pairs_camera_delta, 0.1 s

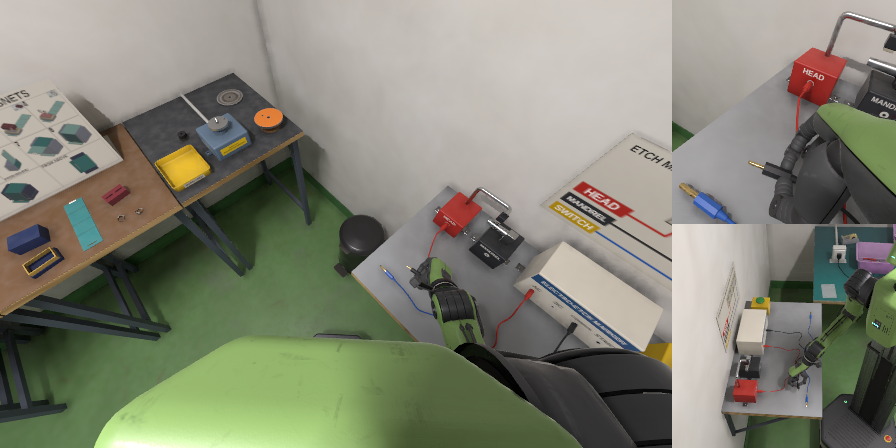R 237 147 744, -29 29 91, 61 -68 41, 1, tips 17 34 106, 20 56 108, 7 45 63, -10 43 56. Base. Camera 763, 0 -49 -87

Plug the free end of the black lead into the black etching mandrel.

position x=+5 y=-1 z=+0 rotation rx=-0.5 ry=+0.1 rz=+2.2 grip=-1 thumb thumb_x=+1 thumb_y=+8 thumb_z=-4 index index_x=+1 index_y=-8 index_z=-5 middle middle_x=+0 middle_y=+0 middle_z=+0 ring ring_x=+0 ring_y=+0 ring_z=+0
